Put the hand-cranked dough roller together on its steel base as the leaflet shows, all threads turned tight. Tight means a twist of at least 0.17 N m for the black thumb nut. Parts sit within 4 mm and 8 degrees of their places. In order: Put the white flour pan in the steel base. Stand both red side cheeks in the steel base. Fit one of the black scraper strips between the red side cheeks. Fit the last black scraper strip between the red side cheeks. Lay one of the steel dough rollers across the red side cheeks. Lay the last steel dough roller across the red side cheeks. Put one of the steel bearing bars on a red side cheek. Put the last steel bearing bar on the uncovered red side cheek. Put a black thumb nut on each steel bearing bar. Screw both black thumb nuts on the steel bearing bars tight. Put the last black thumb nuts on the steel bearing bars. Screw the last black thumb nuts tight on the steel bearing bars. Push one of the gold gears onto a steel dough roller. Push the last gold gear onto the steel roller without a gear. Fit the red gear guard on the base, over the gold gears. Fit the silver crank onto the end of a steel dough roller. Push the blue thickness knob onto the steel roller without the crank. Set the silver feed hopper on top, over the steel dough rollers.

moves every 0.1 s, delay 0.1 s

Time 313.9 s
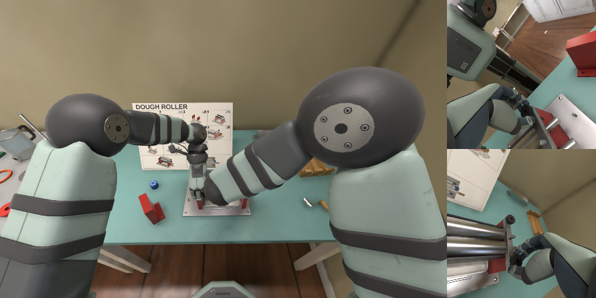C546 R519630323500600498571501571017t513525604i520554606m505554605r492536547e529526282 L477630322501600500491500600017t512475604i520445606m505446605r492463546e454539295

Rt503519493m500491496 Li499509497
Ri498487496 L500498498t501485495
L501497498
hold
Lt502483494i498509497
Rt503522492i498486495m500490496 Lt502480493i498511496m500508496
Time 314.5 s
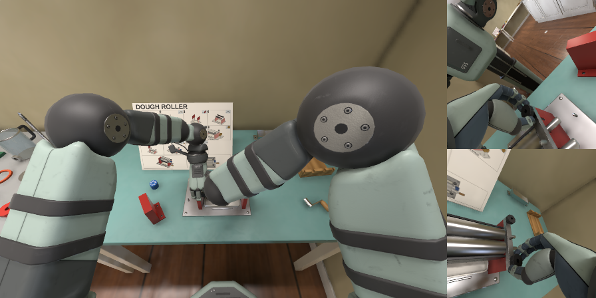C546 R519630323500600498571501571017t513525604i520554606m505554605r492536547e530526282 L477630322501600500491500600017t512476604i521446605m506446605r492463546e454539294

Rt503520493i498487496 Lt502482494i498510497m500508497
R500498499500498500500t501509498i499495499m500496499 L500498498500498500500t500492498i499504499m500503499
R500498499500496500500t500499500i500501500m500501500 L500498498500496500500t500501500i500499500m500499500
R500499498500490500500 L500498498500490500500
R500499498500482500500t500499500i500501500m500501500 L500498498500482500500t500501500i500499500m500499500
R501499499500471500500m500501500 L500499499500471500500i500499500m500499500
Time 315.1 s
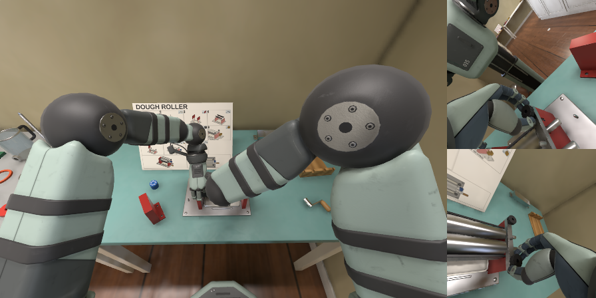C546 R519630323500600498563501578020t513523604i520557606m505556605r492536547e531525281 L477630322501600500481500598021t512478605i521444606m506445605r492463546e449539295

R500499499500461500500t500498500i500502500m500502500e533493503 L499499499500461500500t500501500i500497500m500497500
R500499499500454500500t500497499i500503499m500503499 L499499499500454500500t500503500i500496500m500497500
R501500498500452500500 L500499499500453500500i500497500
R502500498501453501500t500499500i500501500m500501500 L500500499500453500500r500501502
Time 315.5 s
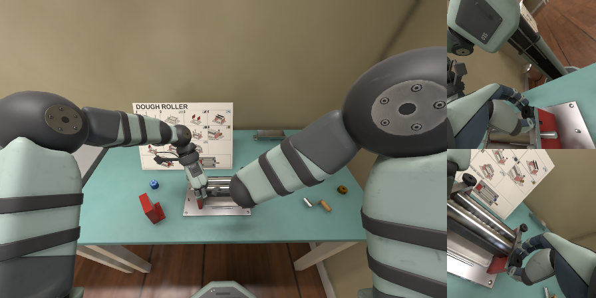C546 R519630323501600498511502599025t513521604i520559606m505558605r492536547e549522283 L477630323501600500431500572026t512480605i521441606m506442605r492463546e433537292

R502500499500454501500i500501500r500499503 L500500499500454500500t501500500i499500500m500499500r500502505
R502500499500455500500t500500501r500498505 L500499499500455500500r500502506
R501500499500453500500r500498506e549513497 L501499499500454500500r500502506e471495483
R500499499501450500500i500499500r500499505e532510497 L500499498500451500500r500501504
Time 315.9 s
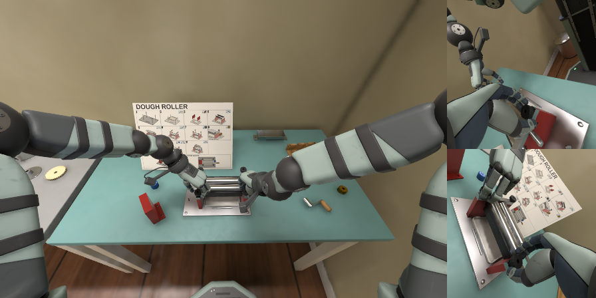C546 R519630322501600498448502585027t513520604i520560605m505559605r492534550e575528284 L477630323500600500401500514027t512481605i520441606m506441605r492465551e419534285

R499498500501446500500i500499500m501500500r500500504 L499499498501447500500r500501503
R499499499500443500500 L499499498501444500500r500500502
R501499500500445500500 L500499499501446500500
R501499500501449500500r500500501 L500499499500450500500e529484498
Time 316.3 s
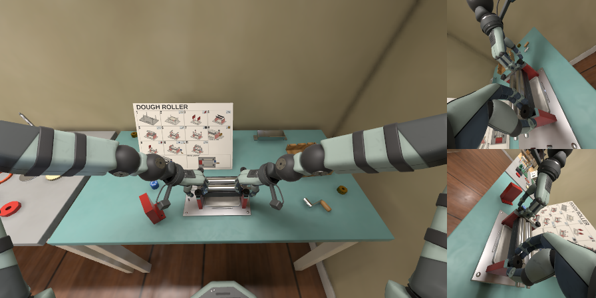C546 R519630323501600499403501525026t513520604i520559605m505559605r492534555e582533287 L477631322499600500419499441027t512480605i520441606m506441605r492466555e419529280

R500500499500453500500 L500499499500453499500e540485502
R500500499500455500500 L500499499501455499500e553485503
R500499499500457500500 L501499499501457500500
R500500499500456500500 L501499499500456500500
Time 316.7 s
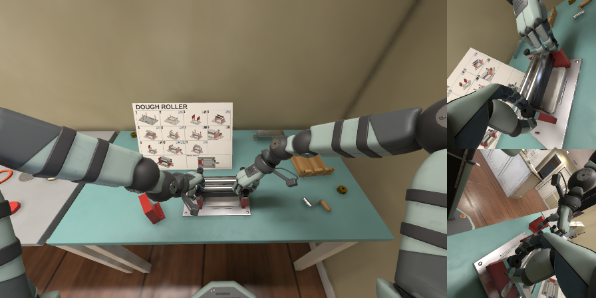C546 R519630323500600500409500459026t513520604i520559605m506559605r492534555e572536293 L476630322499600500472500404027t512480605i520441606m506441605r492466556e439522280

R500500499500454500500 L501499499500453500500
R499500499500450499500 L500499499500449499500
R499500499500447499500 L500500499500446499500e546513502
R498500498500450499500 L499500499500449500500e527519512
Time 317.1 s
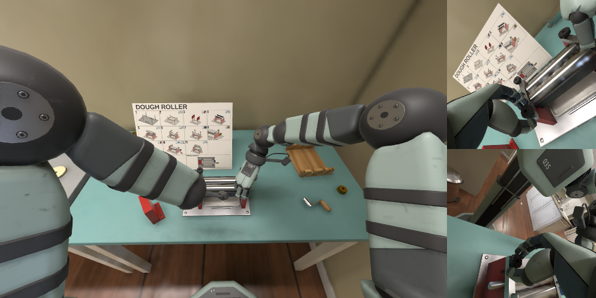C546 R519630323500600500456500410026t513520604i520559605m506559605r492534555e552538298 L476630322499600499539499408027t512480605i520441606m506441605r492466556e463523278

R498499499500468500500 L499500499500467500500
R499499499500488500500
hold
hold
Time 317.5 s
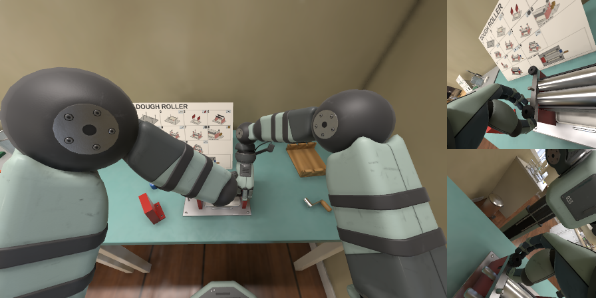C546 R519630323500600500493500400026t513520604i520559605m506559605r492534555e544538297 L477630322500600499571499430027t512480605i520441606m506441605r492466556e468526280

hold
hold
hold
L500500499
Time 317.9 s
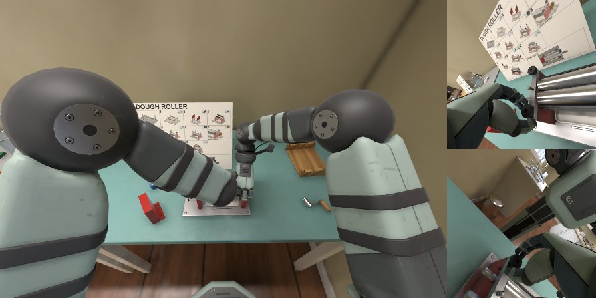C546 R519630323500600500492500400026t513520604i520559605m506559605r492534555e543538297 L477630322500600499571500430027t512480605i520441606m506441605r492466556e467526281

L500500499
L499501500
hold
hold
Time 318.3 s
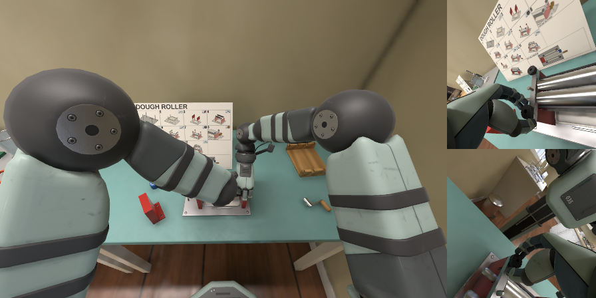C546 R519630323500600500492500400026t513520604i520559605m506559605r492534555e543538297 L476630322500600499571500429027t512480605i520441606m506441605r492466556e467527281

hold
R499499499500502500500t500502500i500498500m500498500 L500499499501501500500t500497500i500503500m500502500
R500499499500504500500t500505500i500495500m500495500 L500499498501504500500t500494500i500506500m500505500
R500499499500511500500 L500499498500511500500i500506500
R500500499500520500500t500505500i500495500m500495500 L500499499500520500500t500499500i500505500m500505500
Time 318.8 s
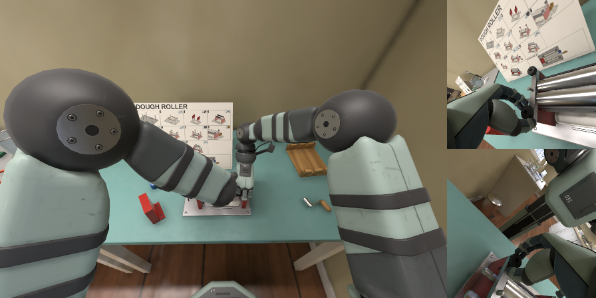C546 R519630323500600500488500401021t513522605i520557605m506556605r492534555e546538297 L476630322500600500568500427022t513478605i520444606m506444605r492466556e466526281

R500499499500532500500t501507498i500496499m499497499 L500500499500531500500t500492498i499505499m499503499
R500499499500541500500t503523491i498489496m499490495r500500498 L500500499500541500500t502477491i498512496m499509496r500500498
R500499499500545500500t505535482i497482492m499484491 L499499498500546500500t503470487i498515494m499512494e450495506
R499499498500546500500t505533484i497483493m499485492r500500497 L499499498500546500500t502474489i498513494m500510495r500500497
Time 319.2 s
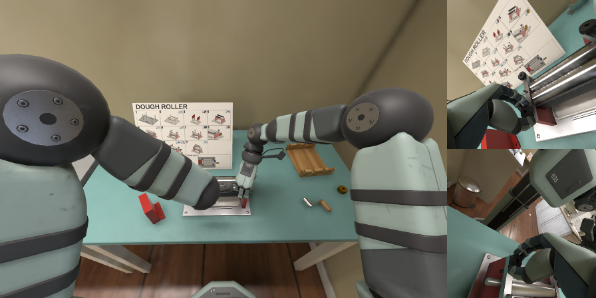C546 R519630323500600500443500418017t512525604i520555605m505554605r492534555e562537296 L476630322499600499526499403017t513475604i520446606m505446605r492466555e453523281

R499498498500545500500t505533483i498482493m499484492 L499499499500545500500t501478492i498513495m500510496
R499498498501543500500r500500498e536497485 L499499499501544500500t501479493i497513496r500500498
R499498498501543500500t505531485i498484494m501486494r500500498 L499499499501544500500t501480493m500509497r500500498e442512496
R499498498500545500500t504528487i497486495m501488495r500500498 L499499499500546500500t501481493i498512497r500500498e466505492
